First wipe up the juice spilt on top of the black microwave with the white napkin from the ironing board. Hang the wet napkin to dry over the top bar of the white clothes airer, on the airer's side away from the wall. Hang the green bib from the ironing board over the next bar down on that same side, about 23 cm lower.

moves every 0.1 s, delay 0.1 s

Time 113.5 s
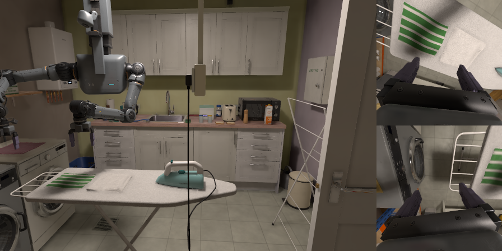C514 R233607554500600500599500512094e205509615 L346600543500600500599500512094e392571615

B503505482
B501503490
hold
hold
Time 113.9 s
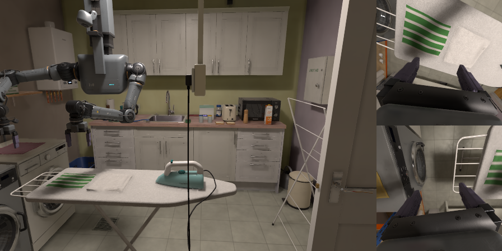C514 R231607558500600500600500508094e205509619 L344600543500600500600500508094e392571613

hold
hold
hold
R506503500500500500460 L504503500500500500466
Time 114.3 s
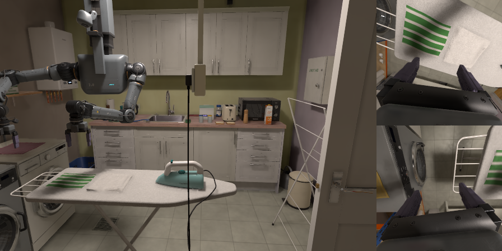C514 R231607557500600500600500508094e205509619 L344600543500600500600500508094e392571613

R515506499500501500460 L510508500500501500500
R527512499500502500460 L520514501500502500500
R536516498500503500500 L527519501500503500500
R543519498500503500500 L532523501500503500500
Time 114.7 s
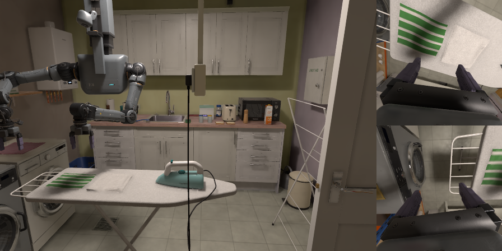C514 R242612557500600500600500505094e208514614 L351606543500600500600500505074e396574617

R546520498500503500500 L534525501500503500500
R547520498500503500500 L535526501500503500500
R546520498500503500460 L536527501500503500500
R546520498500503500500 L536527501500503500500
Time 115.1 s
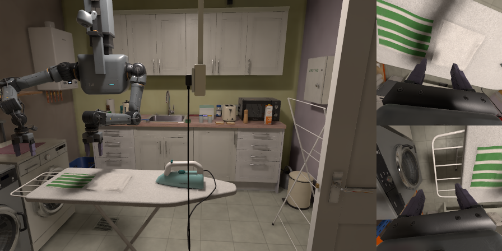C514 R263621555500600500600500501061e216524604 L367618543500600500600500501060e401578624

R546520498500503499500e525521477 L535526501500503499500
R546520497500503499500e527520477 L535526501500504499500
R545519496499504500500 L535526500499504500500
R546520498500504500500 L535526501499503500500
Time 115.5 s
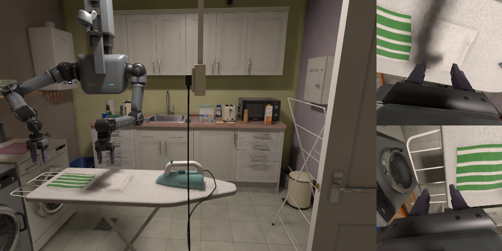C514 R283630553500600500600500495050e228534593 L383629543500600500600500495060e405580630

R546520499500503500500 L534526502500503500500
R542520498500502500500 L528525500500502500500
R535521498500502500500 L520524500500502500500
R523522499500502500500 L511524501
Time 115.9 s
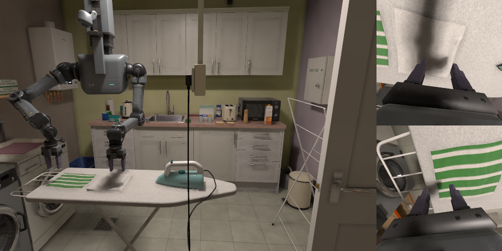C514 R301639552500600500600500491050e242544587 L395641543500600500600500491060e406581632

R513523500 L504523501
R505523499 L500520500
R501521499 L500516499
R500516500 L501512499
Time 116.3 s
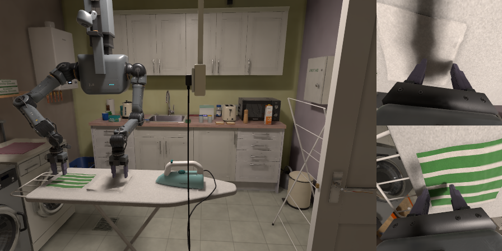C514 R305649552500600501600500490050e248549587 L396650543500600500600500491060e405580632

R500510501e501501500 L500508500
R499504500
hold
L500500500
